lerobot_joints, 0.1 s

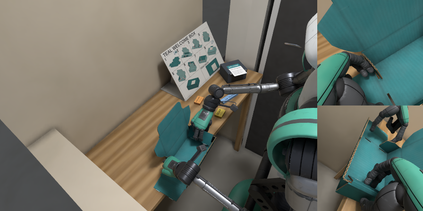R joints 20 25 -40 102 56 -69 -44, 390 -6 38, 4 4 -100, 13 99 5, 25, tips 16 28 124, 24 67 124, 6 69 125, -10 41 61, -22 40 55. L joints -12 16 2 119 30 -66 2, 400 201 39, -3 -25 -97, -99 13 0, 60, tips 15 -9 125, 23 -84 126, 6 -84 125, -10 -40 66, -21 -39 60. Torso joints 331. Base. Camera 108 590 910, 47 -54 -70, -82 -55 -13
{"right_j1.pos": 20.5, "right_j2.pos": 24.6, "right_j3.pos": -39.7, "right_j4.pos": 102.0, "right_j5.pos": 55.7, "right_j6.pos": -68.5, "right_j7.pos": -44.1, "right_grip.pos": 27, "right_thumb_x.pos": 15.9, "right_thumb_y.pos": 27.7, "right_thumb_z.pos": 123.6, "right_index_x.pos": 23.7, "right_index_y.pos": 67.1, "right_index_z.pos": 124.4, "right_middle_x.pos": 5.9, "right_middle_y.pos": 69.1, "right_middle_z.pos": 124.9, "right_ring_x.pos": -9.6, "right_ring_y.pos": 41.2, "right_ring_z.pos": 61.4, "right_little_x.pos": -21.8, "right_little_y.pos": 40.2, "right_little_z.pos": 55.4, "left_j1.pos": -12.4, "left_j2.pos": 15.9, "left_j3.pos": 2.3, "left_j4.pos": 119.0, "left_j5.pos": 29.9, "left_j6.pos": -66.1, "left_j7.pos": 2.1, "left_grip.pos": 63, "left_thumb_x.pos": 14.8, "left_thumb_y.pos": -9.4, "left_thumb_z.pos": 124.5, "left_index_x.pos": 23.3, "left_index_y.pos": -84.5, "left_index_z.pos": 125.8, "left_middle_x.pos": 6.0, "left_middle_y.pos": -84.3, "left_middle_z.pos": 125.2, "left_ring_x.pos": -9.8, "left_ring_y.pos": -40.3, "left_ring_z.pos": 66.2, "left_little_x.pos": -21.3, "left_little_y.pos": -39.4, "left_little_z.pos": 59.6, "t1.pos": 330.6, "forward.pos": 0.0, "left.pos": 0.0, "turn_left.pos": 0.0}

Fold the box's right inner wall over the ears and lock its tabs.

{"right_j1.pos": 20.3, "right_j2.pos": 24.3, "right_j3.pos": -40.0, "right_j4.pos": 101.4, "right_j5.pos": 55.3, "right_j6.pos": -68.5, "right_j7.pos": -44.0, "right_grip.pos": 11, "right_thumb_x.pos": 18.9, "right_thumb_y.pos": 36.7, "right_thumb_z.pos": 121.6, "right_index_x.pos": 23.7, "right_index_y.pos": 66.8, "right_index_z.pos": 124.3, "right_middle_x.pos": 5.8, "right_middle_y.pos": 64.7, "right_middle_z.pos": 124.4, "right_ring_x.pos": -9.7, "right_ring_y.pos": 41.3, "right_ring_z.pos": 60.9, "right_little_x.pos": -21.4, "right_little_y.pos": 40.2, "right_little_z.pos": 54.8, "left_j1.pos": -12.1, "left_j2.pos": 16.8, "left_j3.pos": 3.2, "left_j4.pos": 118.3, "left_j5.pos": 31.7, "left_j6.pos": -66.2, "left_j7.pos": 1.4, "left_grip.pos": 62, "left_thumb_x.pos": 15.2, "left_thumb_y.pos": -9.7, "left_thumb_z.pos": 124.5, "left_index_x.pos": 23.8, "left_index_y.pos": -84.3, "left_index_z.pos": 125.9, "left_middle_x.pos": 6.9, "left_middle_y.pos": -84.6, "left_middle_z.pos": 125.2, "left_ring_x.pos": -9.9, "left_ring_y.pos": -40.3, "left_ring_z.pos": 66.2, "left_little_x.pos": -21.0, "left_little_y.pos": -39.5, "left_little_z.pos": 59.6, "t1.pos": 330.4, "forward.pos": 0.0, "left.pos": 0.0, "turn_left.pos": 0.0}
